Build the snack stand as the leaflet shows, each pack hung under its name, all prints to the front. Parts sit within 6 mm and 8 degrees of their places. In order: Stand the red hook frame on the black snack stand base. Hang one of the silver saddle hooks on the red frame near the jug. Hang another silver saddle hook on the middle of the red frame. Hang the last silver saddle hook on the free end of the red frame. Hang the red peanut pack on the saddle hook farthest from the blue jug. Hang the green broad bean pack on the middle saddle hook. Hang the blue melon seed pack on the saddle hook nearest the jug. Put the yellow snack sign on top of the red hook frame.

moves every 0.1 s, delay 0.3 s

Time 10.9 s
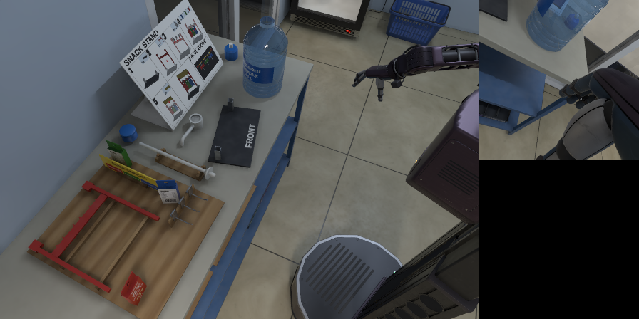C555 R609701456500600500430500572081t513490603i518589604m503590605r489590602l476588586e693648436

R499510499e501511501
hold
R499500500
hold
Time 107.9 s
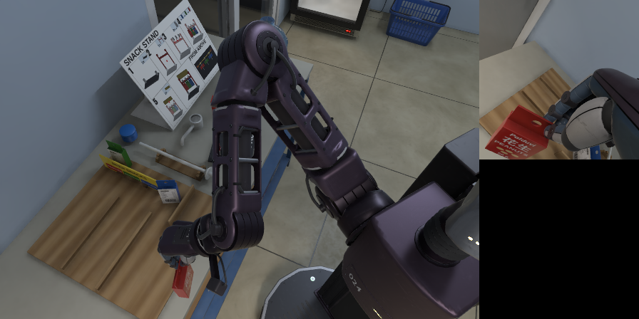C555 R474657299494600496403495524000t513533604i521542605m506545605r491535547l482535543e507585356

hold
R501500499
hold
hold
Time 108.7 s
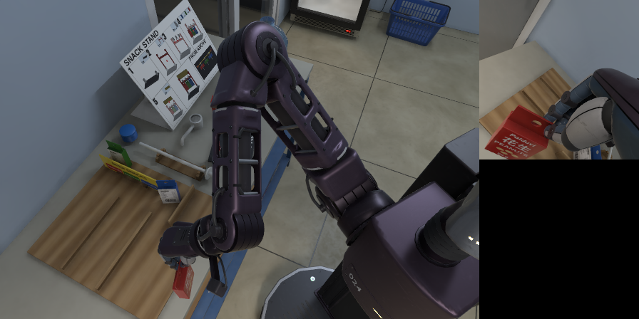C555 R474658299494600496403495524000t513533604i521542605m506545605r491535547l482535543e507584356

B462481501
B454478501
B448475500
B443472500
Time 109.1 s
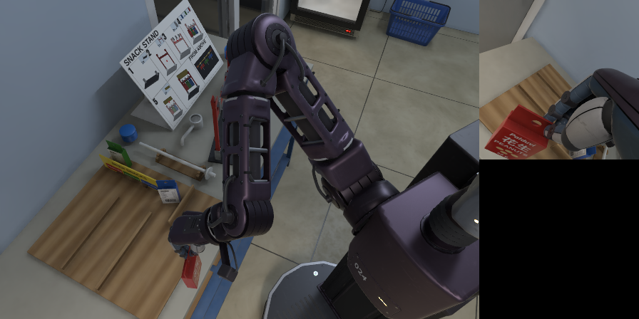C555 R480657308494600496403495524000t513533604i521542605m506545605r491536547l482535543e515585367

B440470501
B438469501
B437469501
B439470500
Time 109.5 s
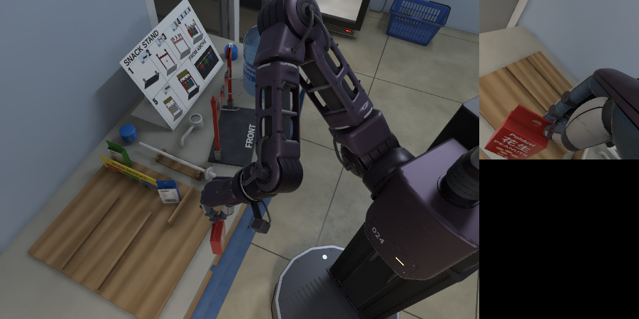C555 R495657328494600496403495524000t513533604i521542605m506544605r491536547l482535543e529585388

B440470500
B443471501
B448474501
B454477500
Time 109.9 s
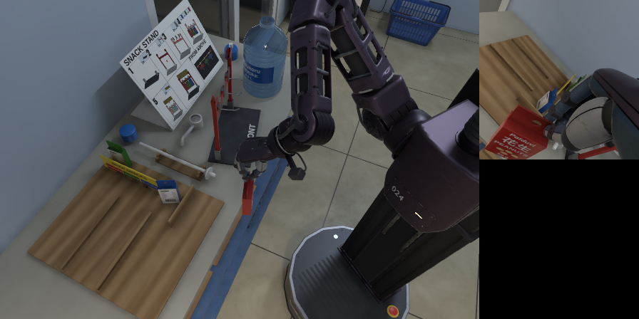C555 R511657353494600496403495523000t513533604i521542605m506544605r491536547l482535543e546584412

B461481500
B467484501
B476489500
B485493500
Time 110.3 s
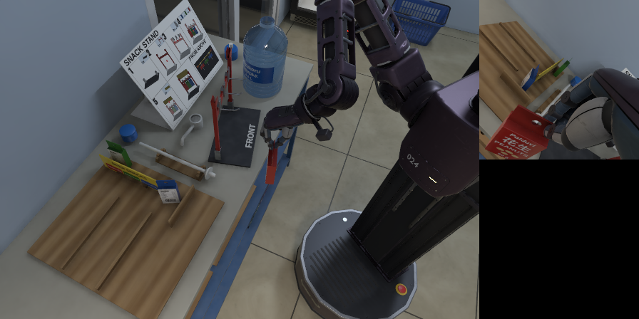C555 R526657374493600496403495523000t513533604i521542605m506544605r491536547l482535543e558584431

hold
hold
hold
hold
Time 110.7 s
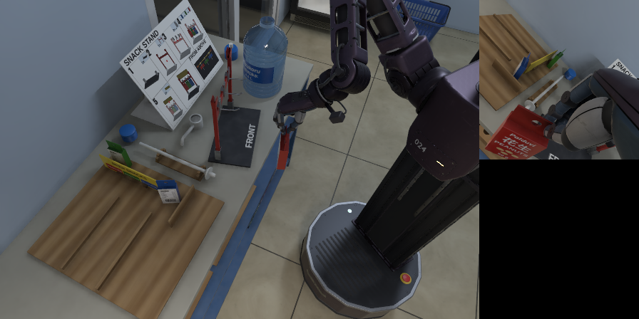C555 R531657381493600496403495523000t513533604i521542605m506544605r491536547l482535543e563584437

hold
hold
hold
hold
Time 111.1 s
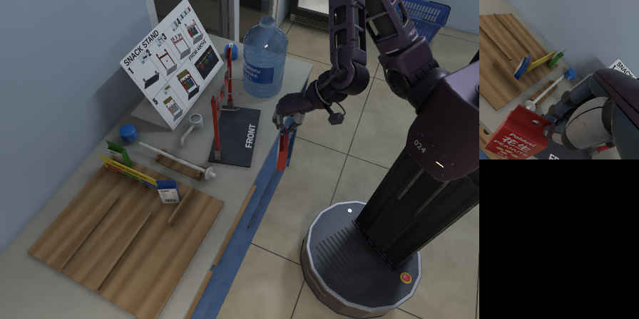C555 R530658380494600496403495523000t513533604i521542605m506544605r491536547l482535543e563584437

R496504509
R491509520500501500500
R485514532e505514529
R482516538499501500500e509516532
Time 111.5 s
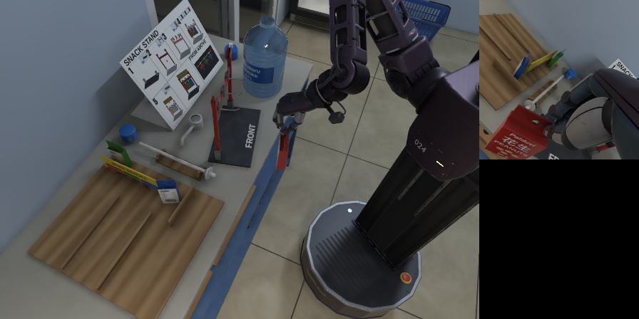C555 R530658380494600496403495523000t513533604i521542605m506545605r491536547l482535543e562585438

R481518541499501501500e512515532
R481518541499502501500e511520533
R480518541e511525533
R479518543500502501500e512531534
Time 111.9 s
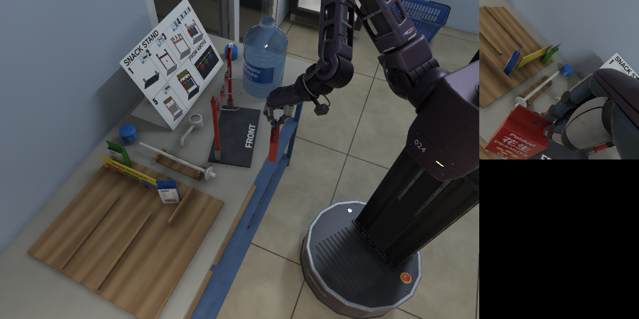C555 R522665396494600495403495524000t513533604i521543605m506544605r491536547l482535543e565592451

R479518543e513532532
R480518541500502501500e512525525
R482519539e510516515
R484519534
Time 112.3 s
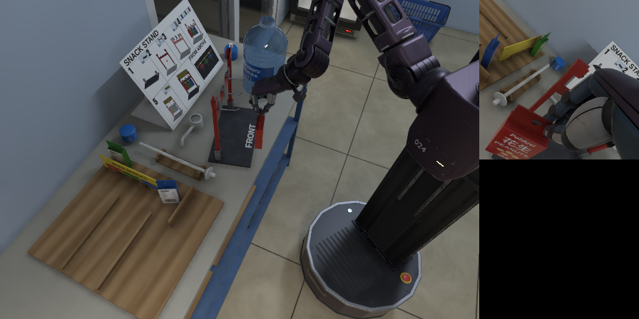C555 R513672414493600493404495527000t513533604i521543605m506544605r491536547l482535543e570603465

R488517525500501500500
R493513514
R497508506
hold
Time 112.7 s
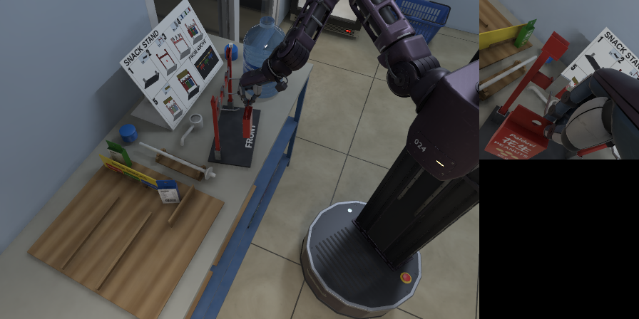C555 R507680427493600493404495528000t513533604i521543605m506544605r491536547l482535543e573609470

hold
hold
hold
R500499499
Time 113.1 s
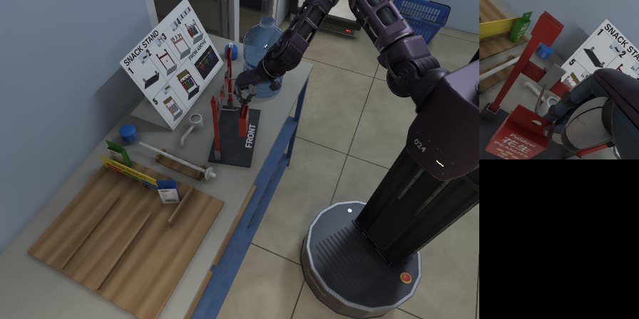C555 R505683429493600493404495528000t513533604i521543605m506544605r491536547l482535543e573610470

hold
R500499499
R500499499
hold
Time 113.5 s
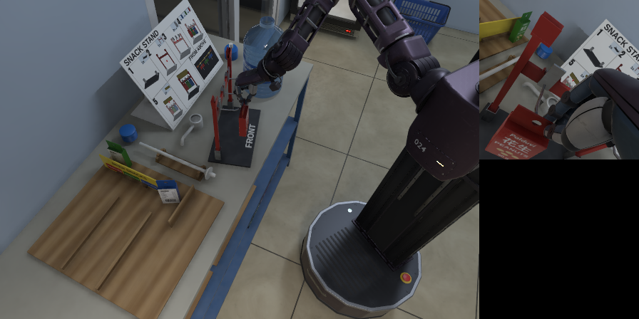C555 R505682429493600493404495528000t513533604i521543605m506544605r491536547l482535543e573610470

hold
R499500499
R497501499500500501500
R495503499
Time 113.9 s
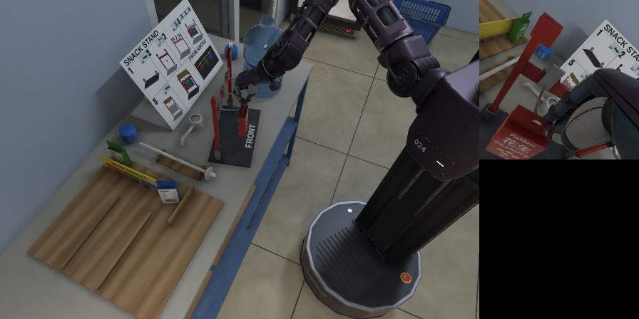C555 R505682429493600493404495528000t513533604i521543605m506544605r491536547l482535543e573610470

R495503499500500501500
R495503499501500501500
R495503499501500502500
R495503499500500502500
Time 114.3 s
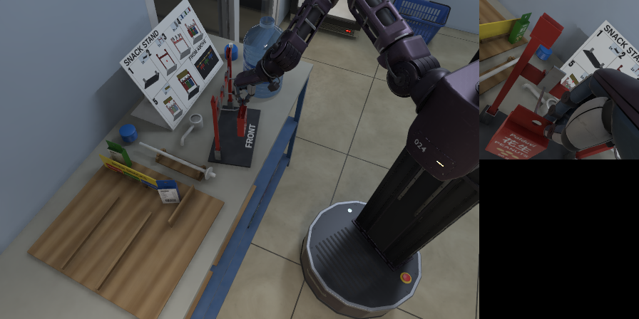C555 R504683429492599493404495528000t513533604i521543605m506544605r491536547l482535543e572612471

R496503500500500502500
R496504500500500502500
R496504500501500503500
R495503500501500504500
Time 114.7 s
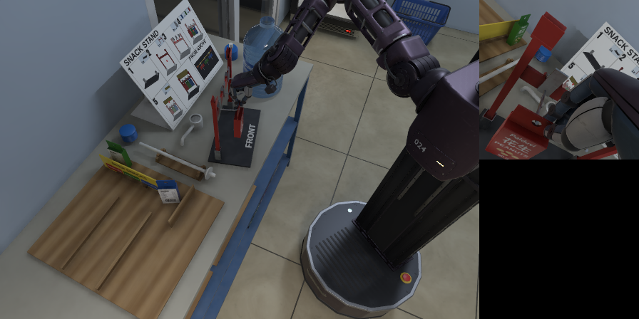C555 R501685429490599493404492528000t513533604i521543605m506544605r491536547l482535543e570615471

R494502500501500505500
R493501500501500505500t503514495m499495498
R493500500501500506500
R492500500501500506500
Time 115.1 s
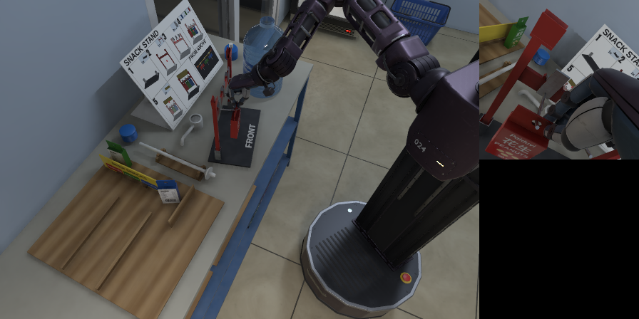C555 R499686430486599494405488528000t513533604i521543605m506544605r491536547l482535543e569618472

R493501500501500506500
R495501500501500505500
R497501500
hold
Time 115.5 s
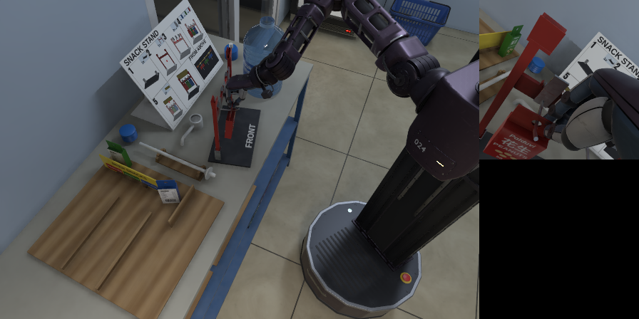C555 R495687430477597496406479528000t513534604i521543606m505545605r491536547l482535543e569622472

hold
hold
Rt502507498i498496499m500497499
Rt500499500i500499500m500499500
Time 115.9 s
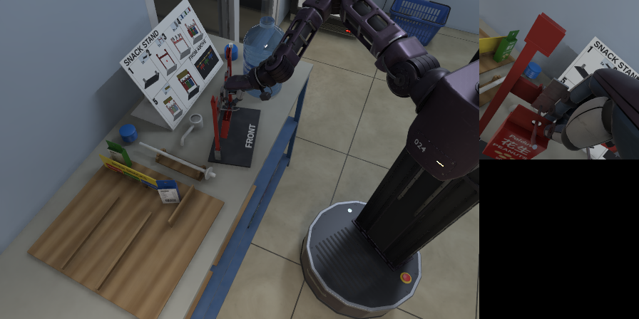C555 R494687431475597496407477528000t513534604i521543606m505545605r491536547l482535543e568623473

Rt500498500i500502500m500502500
Rt500496500i501506501m500504500
Rt500493499i500510499m500508499r500500501l500500501
Rt500493500i500512499r500499504l501498502
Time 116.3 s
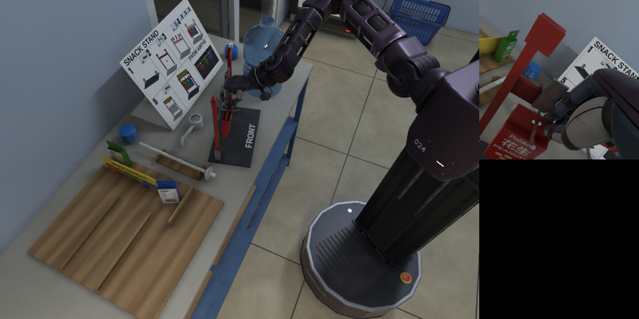C555 R494687430475597496407477528000t513532605i521544606m505545606r491536547l482535543e568623473

Rt500496500i499507499m500504500r500499503l500498504
Rt500499500i499503499r500499505l500499503
Rr500500503l500499503
Rr500500503l501500504
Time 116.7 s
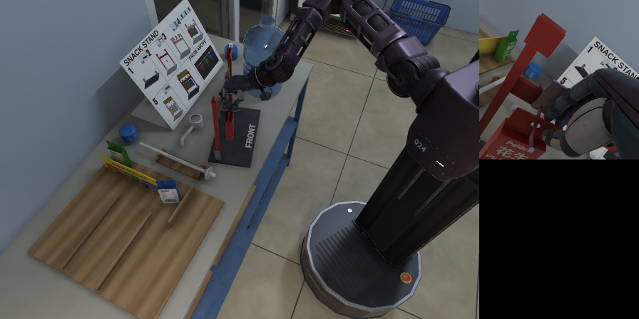C555 R494687430475597496407477528014t513526604i520552605m505552605r492535549l482534544e568623473

R500497499
R500493499i500501501r500500502l500500501
R501487498l500500501
R503481498i501501501
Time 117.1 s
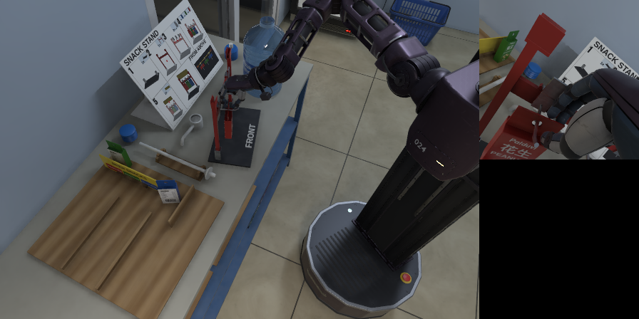C555 R494687431475597496407477528014t513526604i519552605m505553605r492535553l482533549e569622473

R505475498501498500500i501500500r500499501
R506469499502494500500e513466494
R504464500504488499500
R502460502506482499500
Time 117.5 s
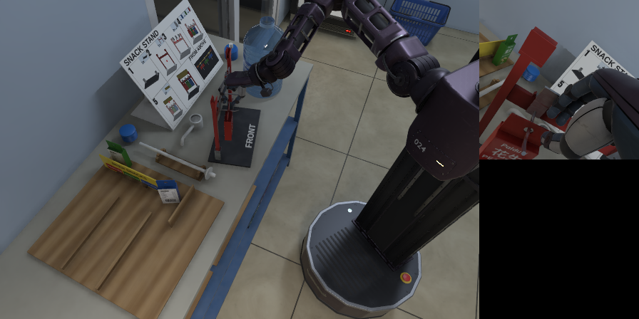C555 R495681430475597496407477528015t513526604i520553606m505553605r492535555l482533550e571617472

R499457504508478499500
R499456504508476498500
R500462503507477497500e514445458
R497467501505482500500e509463467
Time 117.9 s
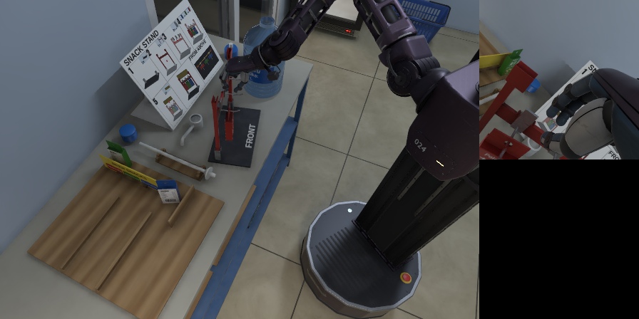C555 R496666431476597498403476507015t513526604i520553605m505553605r492534556l482533550e579599467

R495472501504487502500e509501505
R497478502504488501500
R500479502504487499500
R500477501504486498500
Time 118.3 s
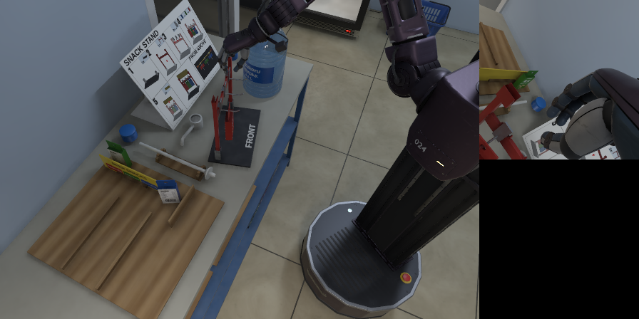C555 R495650433477597501405478476015t513526604i520553605m505553605r492534556l482533550e584585458

R500479498504488499500
R500489498503493500500
hold
hold
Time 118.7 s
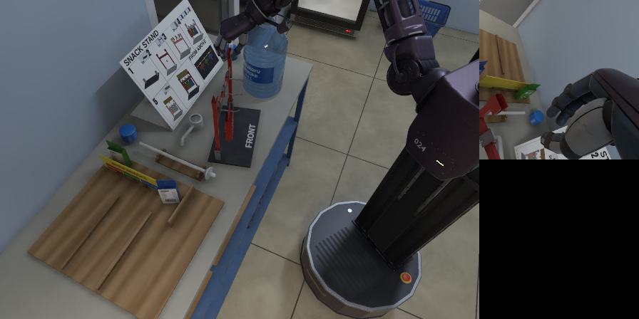C555 R494642434478598501410481460015t513526604i520553605m505553605r492534556l482533550e585597469

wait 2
R501498499
R501492498e499493500
R500483498e499484500
R500479499e499479501
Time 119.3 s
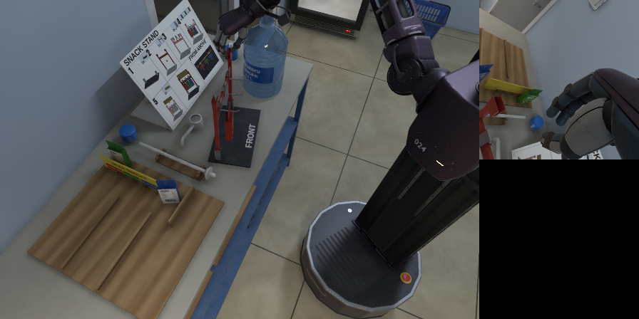C555 R494640434478598502412481456015t513526604i520553605m505553605r492534556l482533550e585598469

R501480499e499481501
R501487499e499488501
Re499496500
hold
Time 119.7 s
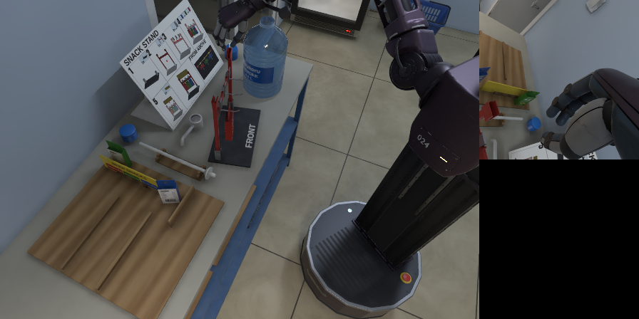C555 R494634434478597503412481456015t513526604i520553605m505553605r492534556l482533550e585590469

hold
hold
hold
B502500500
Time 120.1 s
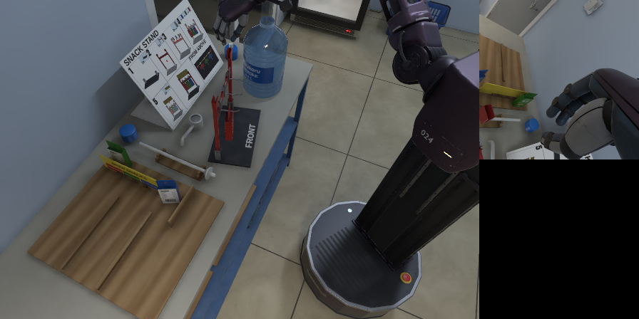C555 R494631434478598502412481456015t513526604i520553605m505553605r492534556l482533550e585589469

B508501500
B517502500
B528502501
B538503501
R496502496500500499500 B546504501
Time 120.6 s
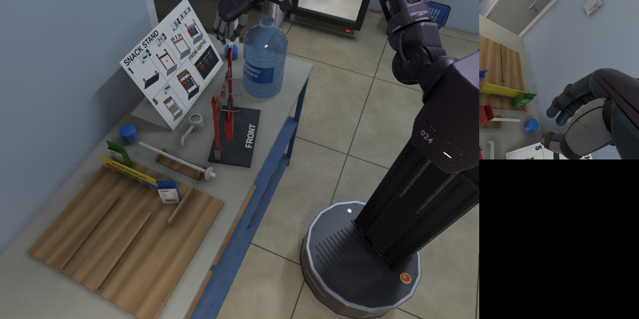C555 R493631433478597502412481457015t513526604i520553605m505553605r492534556l482533550e583589467

R498501497 B553505501
B560505502
B564506502
B567506502
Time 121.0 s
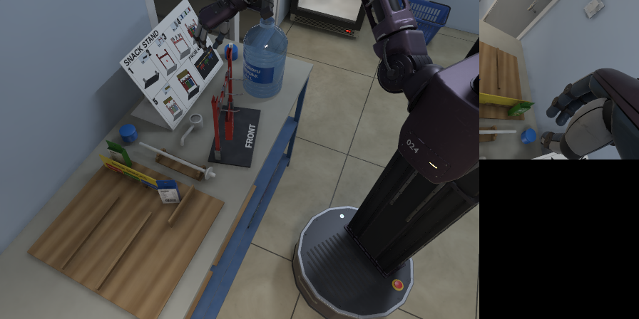C555 R476632421478598502412481456015t513526604i520553605m505553605r492534556l482533550e567589456

B570506501
B570506501
B569507502
B567506502
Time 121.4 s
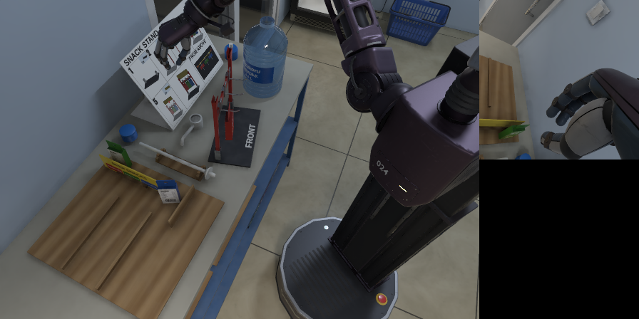C555 R456631406478598502412481456015t513526604i520553605m505553605r492534556l482533550e543589440

B563506501
B558505501
B550504501
B543503501
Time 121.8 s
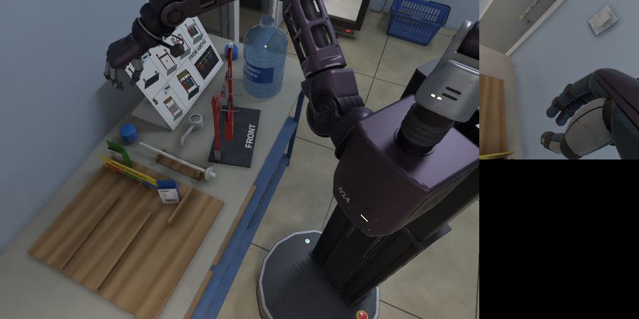C555 R432632388479598502412482455015t513526604i520553605m505553605r492534556l482533550e520589423

B534503501
B525503501
B515502501
hold
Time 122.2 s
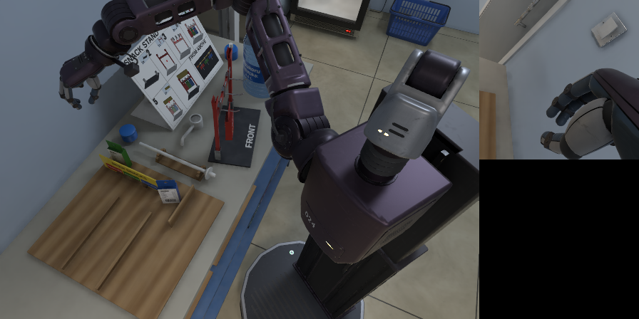C555 R414632376479598502412482455015t513526604i520553605m505553605r492534556l482533550e504589412

hold
hold
hold
hold
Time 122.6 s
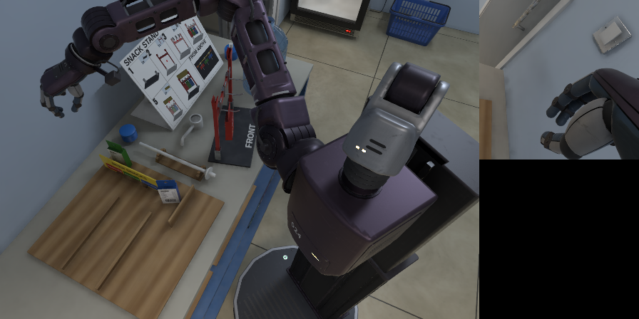C555 R410632372479598502413482455015t513526604i520553605m505553605r492534556l482533550e501589410

hold
hold
hold
R499510505501497500500t500494500i499506500m500506500
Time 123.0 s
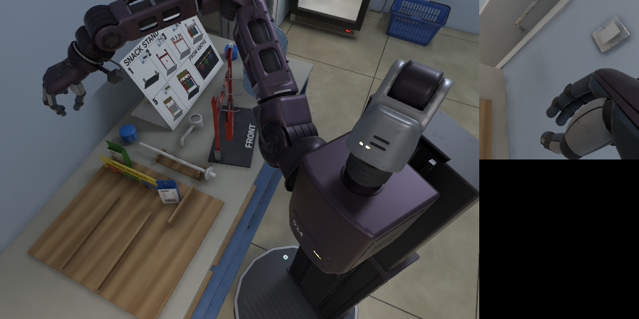C555 R410632373478598502413482455015t513526604i520553605m505553605r492534556l482533550e501589410

R496521512502493500500
R494532520504489499500
R493539524505487499500
R493543525505486499500
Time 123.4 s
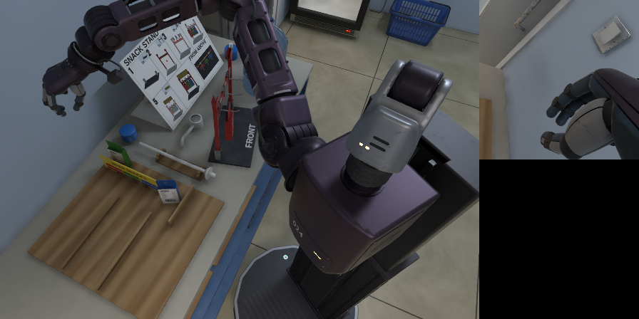C555 R410634374478598502414482452020t513523604i520556605m505555605r492534556l482533550e500593412

R493543525505486500500
R493544525505486500500
R493544526506485499500
R492543526506485499500
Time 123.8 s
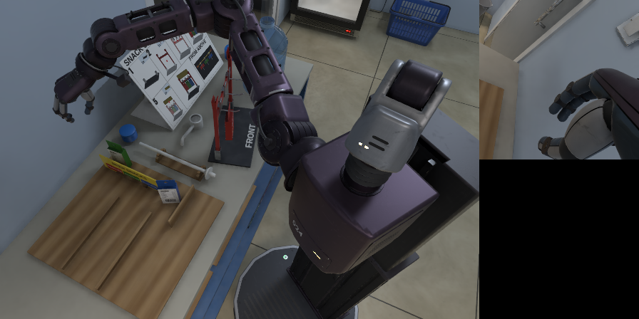C555 R407650385479598504424486436026t513520604i519559605m505559605r492534556l482533550e496609418

R492544526506485500500
R492544526505486500500
R493543526506486499500
R493542524506487499500
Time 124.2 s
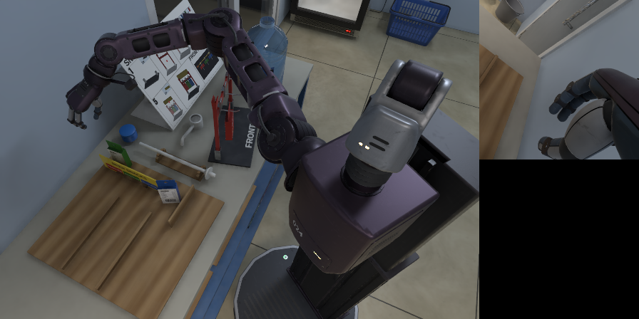C555 R403671397478597506441492419026t513520604i519559605m505559605r492534556l482533550e490621418

R494540521505488500500
R496537515503491500500
R499532509503495500500
R500525503502498500500
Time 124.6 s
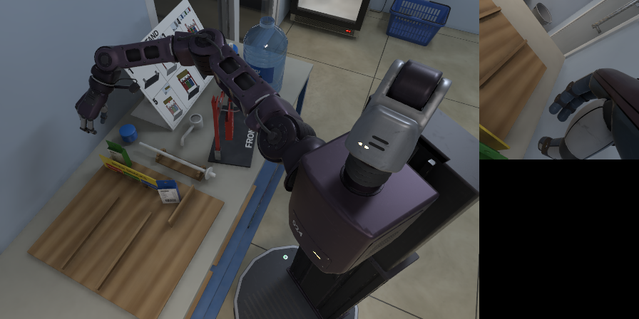C555 R400686406478597508456497410026t513520604i519559605m505559605r492534556l482533550e481633413

R501518500
R501509499
hold
hold
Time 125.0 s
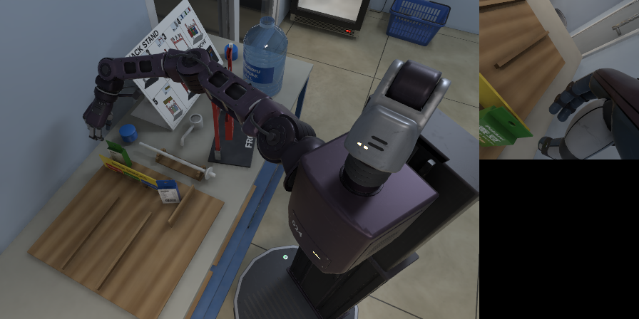C555 R399699410477597509462499407026t513520604i519559605m505559605r492534556l482533550e476640409

R501499499
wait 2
R502502498
R503505498
R503509499
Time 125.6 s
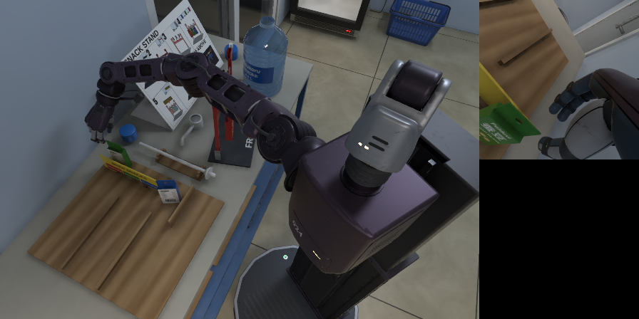C555 R399701410477597509462500407026t513520604i519559605m505559605r492534556l482533550e476640408

R503511499
R502512498
R502511498
R501509499
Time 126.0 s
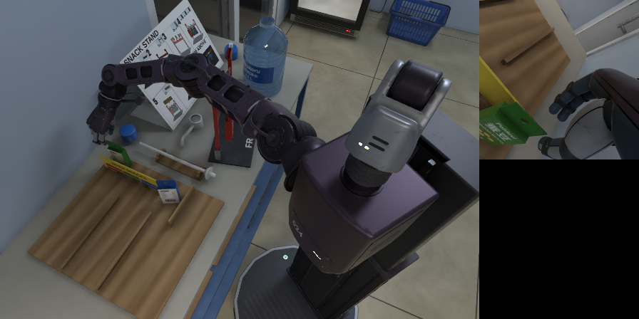C555 R400705410477597509462500408026t513520604i519559605m505559605r492534556l482533550e476641408

R501507499
hold
hold
hold
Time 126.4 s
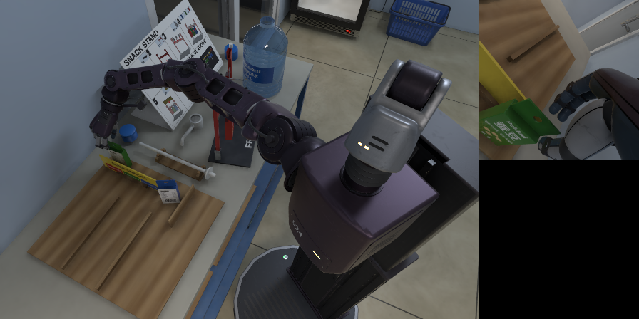C555 R400708410477597509462500408026t513520604i519559605m505559605r492534556l482533550e475644407

hold
hold
R502499499
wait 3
Rt500504501i500495500m500495500
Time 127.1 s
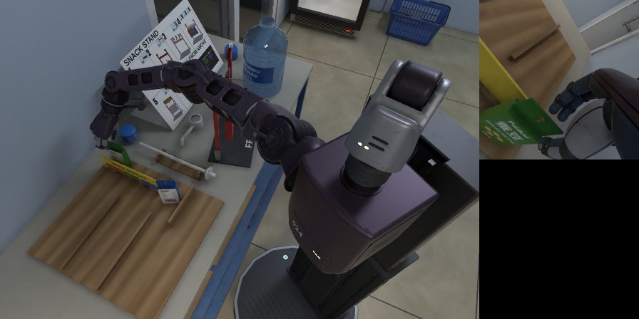C555 R400708410477597509462500408026t513520604i519559605m505559605r492534556l482533550e475644407

hold
Rt500505500i500494500m500495500
Rt500506500i500494500m500495500
Rt500506500i500494500m500495500
Rt500505500i500494500m500495500
